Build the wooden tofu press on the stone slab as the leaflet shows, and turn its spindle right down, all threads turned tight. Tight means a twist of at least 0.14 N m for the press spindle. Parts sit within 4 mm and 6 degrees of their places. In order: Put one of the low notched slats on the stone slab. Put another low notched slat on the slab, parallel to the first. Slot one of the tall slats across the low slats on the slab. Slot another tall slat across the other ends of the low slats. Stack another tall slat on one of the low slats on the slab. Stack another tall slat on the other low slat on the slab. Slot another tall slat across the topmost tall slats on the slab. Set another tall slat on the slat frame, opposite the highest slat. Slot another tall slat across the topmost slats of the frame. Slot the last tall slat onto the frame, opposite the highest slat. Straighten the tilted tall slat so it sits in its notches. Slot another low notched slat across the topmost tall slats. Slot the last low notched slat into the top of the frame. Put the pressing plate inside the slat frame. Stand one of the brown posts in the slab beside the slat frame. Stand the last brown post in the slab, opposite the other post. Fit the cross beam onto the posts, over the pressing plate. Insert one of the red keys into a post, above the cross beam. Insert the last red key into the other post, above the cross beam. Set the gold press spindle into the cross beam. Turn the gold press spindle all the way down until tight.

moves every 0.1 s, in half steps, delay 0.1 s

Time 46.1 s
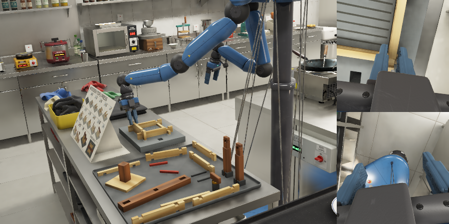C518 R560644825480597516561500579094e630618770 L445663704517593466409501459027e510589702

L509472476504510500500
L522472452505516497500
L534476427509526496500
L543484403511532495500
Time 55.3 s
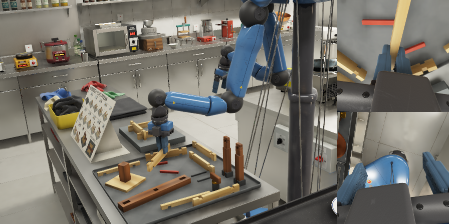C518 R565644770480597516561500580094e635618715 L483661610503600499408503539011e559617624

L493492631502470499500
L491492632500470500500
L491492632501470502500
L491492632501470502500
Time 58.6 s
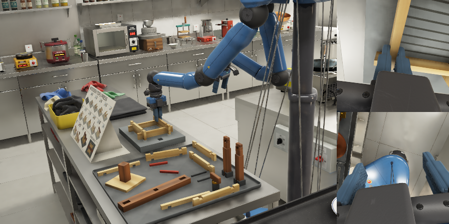C518 R565644770480597515561500580094e635618715 L476666715502600496410500457011e536597666

L500490496
L503478492
L512468479502500499500
L524468458
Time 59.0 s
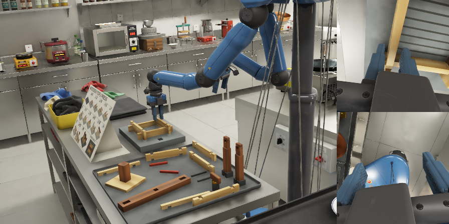C518 R565644770480597515561500580094e635618715 L477661713502600497410500457027e538600664

L539476433
L550484414499500498500
L560492401
L565500394
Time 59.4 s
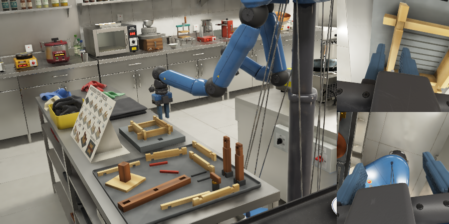C518 R565644770480597515561500580094e635618715 L488657695502600497409501458027e550612651

L571506392499500498500
L573510393
L574516394499500498500
L572518395
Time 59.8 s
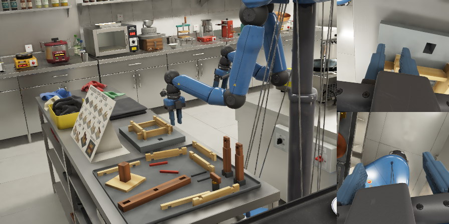C518 R565644770480597515561500580094e635618715 L503659672502600498409501458027e569619635

L571520398500500500500
L569522401501500502500
L561520409501500502500
L554518422501500502500
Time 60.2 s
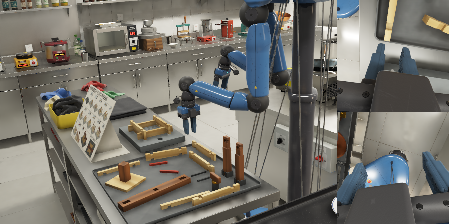C518 R565644770480597515561500580094e635618715 L518664651501600500409501458027e591620624

L541514441
L528510460500498500500
L515506480
hold
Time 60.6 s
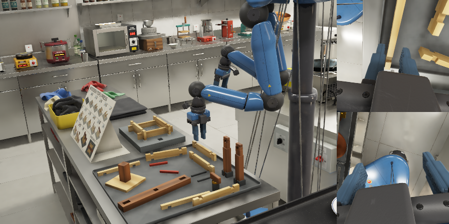C518 R565644770479597515561500580094e635618715 L525666641501600500410501457027e601619623

hold
hold
hold
hold
L501500497
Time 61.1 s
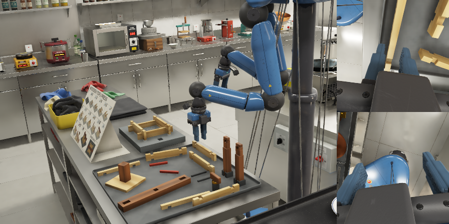C518 R565644770480597515561500580094e635618715 L525666641501600500410501457027e601619623

hold
hold
hold
L500512500501502502500
L500526500
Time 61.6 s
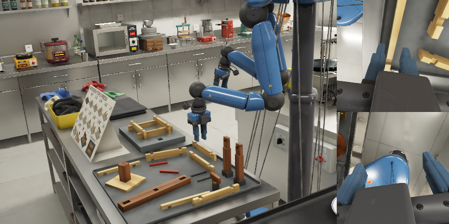C518 R565644770480597515561500580094e635618715 L525666641501600500410501457027e602619623

L500534500
L501536502
L501532502
L500526500500500500473
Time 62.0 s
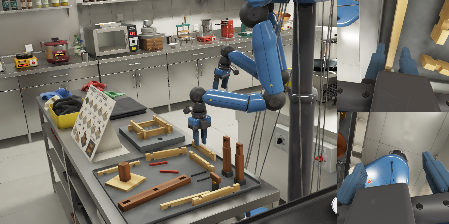C518 R565644770480597515561500580094e635618715 L525674641500600500409500458027e603618622

L500514500
hold
hold
hold
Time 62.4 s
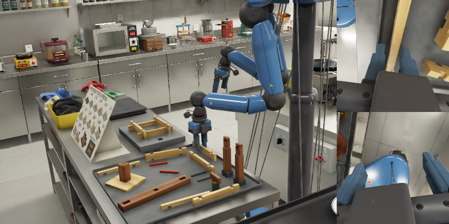C518 R565644770480597515561500580094e635618715 L525677641500600500409500458027e603618622

hold
hold
hold
L500498500
L499484498
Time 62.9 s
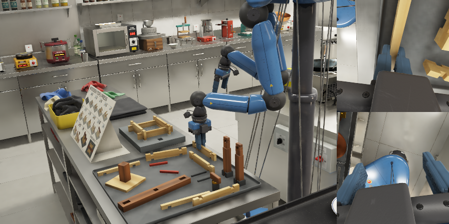C518 R565644770480597515561500580094e635618715 L525677641500600500409500458011e603618622

L498468501
L494460507500504500500
L486456518500510500500
L472454535500522500500
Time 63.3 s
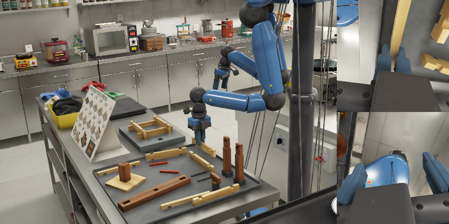C518 R565644770480597515561500580094e635618715 L524670642500600500409500460011e600619623

L461458554500532500500
L445464572500542500500
L434468586502552499500
L429468593502556499500
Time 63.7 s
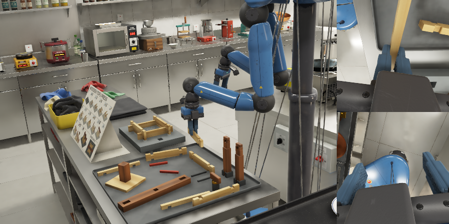C518 R565644770480597516561500580094e635618715 L514661655500600500401500486011e583621627

L425470595501556502500
L424472597501558502500
L424474597500558500500
L423478596500558500500
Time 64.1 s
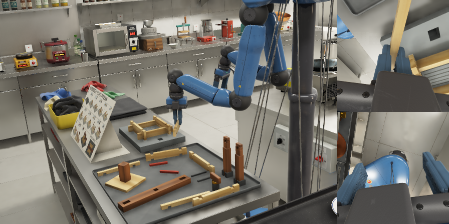C518 R565644770480597516561500580094e635618715 L497655677500600500405500530011e561617640

L423484596501558502500
L421488595501556502500
L421490595500556500500
L426494588502552499500
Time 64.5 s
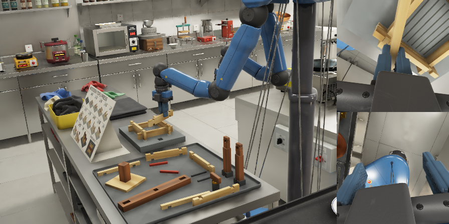C518 R565644770480597516561500580094e635618715 L480651698500600500427500568011e542606656

L433500578503548501500
L446510563501538502500
L460516546501528502500
L477522526501516502500
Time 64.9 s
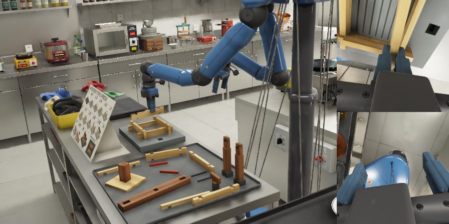C518 R565644770480597515561500580094e635618715 L467652714501600499453501588011e529592667

L487524510501506502500
L495516503501502502500
hold
L501502497
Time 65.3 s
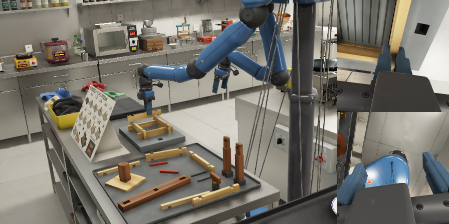C518 R565644770480597515561500580094e635618715 L464656717500600500458500591011e528589669

hold
hold
hold
L500502500
L502506499
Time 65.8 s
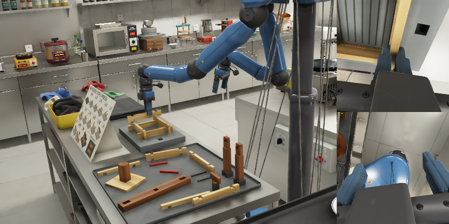C518 R565644770480597515561500580094e635618715 L464656717500600500458500591011e528589669

L502510499
L500514500
L500514500
L500516500
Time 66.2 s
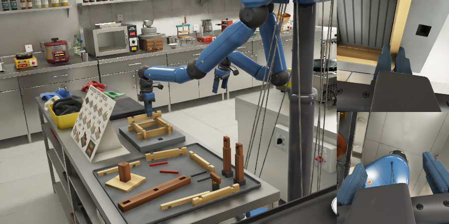C518 R565644770480597515561500580094e635618715 L464659717500600500458500591011e527589669

L500514500
L500512500
hold
L500502500500500500500
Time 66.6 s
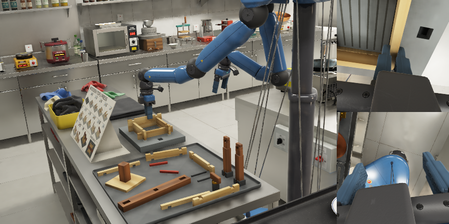C518 R565644770480597515561500580094e635618715 L464662717500600500458500591011e527588669

hold
hold
L500504500500500500516
hold
hold
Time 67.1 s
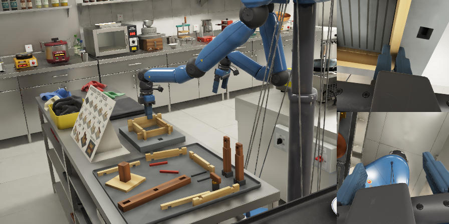C518 R565644770479597515561500580094e635618715 L464662717500600500458500591013e527588670

hold
hold
hold
L500490500
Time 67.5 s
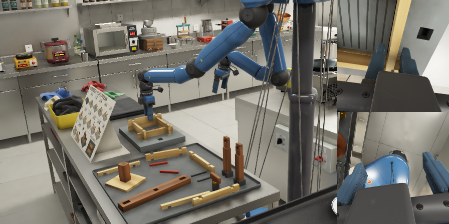C518 R565644770480597515561500580094e635618715 L464662717500600500458500591027e527588669

L500476500
L501464497
L503458492
L508462479
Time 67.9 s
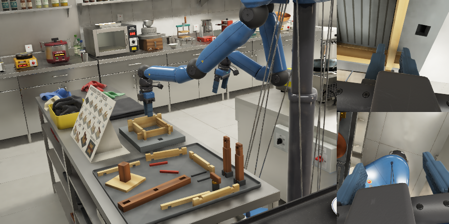C518 R565644770480597515561500580094e635618715 L464655716500600500458500591027e528590668

L514474460500502500500
L521490437499504498500
L528506414499506498500
L533518396500506500500
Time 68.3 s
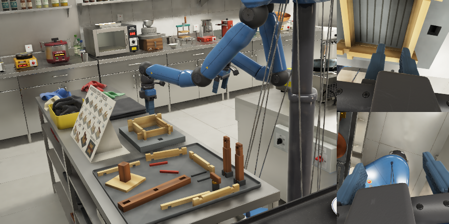C518 R565644770480597515561500580094e635618715 L469652703500600500461500592027e535600659

L538524387500508500500
L539524385499508498500
L539524385499508498500
L537524385498508501500
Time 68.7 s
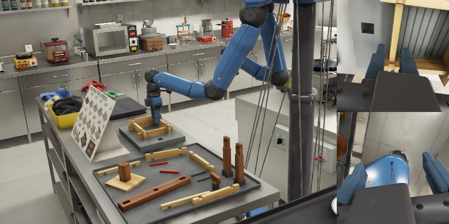C518 R565644770480597515561500580094e635618715 L477657678501600501466499594027e548612644

L537524385498506501500
L539524385499506498500
L538524387499508498500
L535522395498508501500
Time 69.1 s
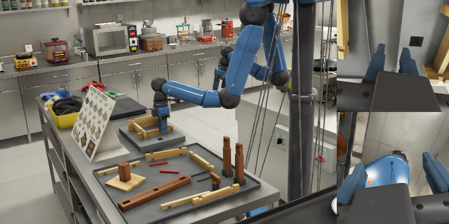C518 R565644770480597515561500580094e635618715 L485662653500600501471499596027e561618633

L531520406498506501500
L524516425
L518512443497502499500
L511508466
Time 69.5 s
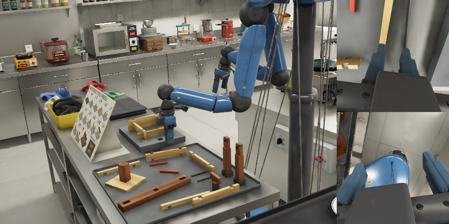C518 R565644770479597515561500580094e635618715 L491666636500600500474500597027e569620629

L505504487500502500500
L501500497
hold
hold
L500514500
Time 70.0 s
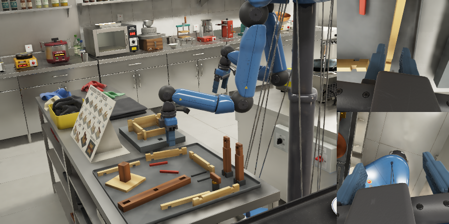C518 R565644770480597515561500580094e635618715 L491666634500600500475500597027e570620628

L502526499
L502534499
L500536500498500501500
L500532500
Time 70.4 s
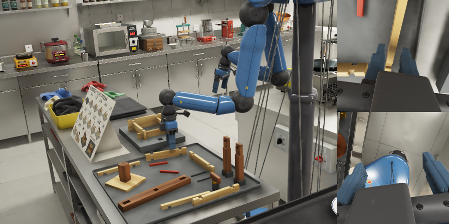C518 R565644770480597515561500580094e635618715 L491672634500600500475500597027e571620628

L502524499500500500473
L502514499
hold
hold
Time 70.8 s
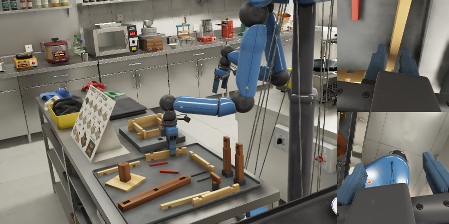C518 R565644770480597515561500580094e635618715 L492677634500600500475500597027e571620628

hold
hold
L500496500
L498486501
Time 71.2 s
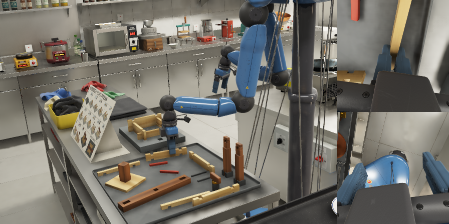C518 R565644770480597515561500580094e635618715 L492677634500600500475500597011e571620628

L497472504
L496462515500498500500
L493460532499496498500
L488460554499494498500
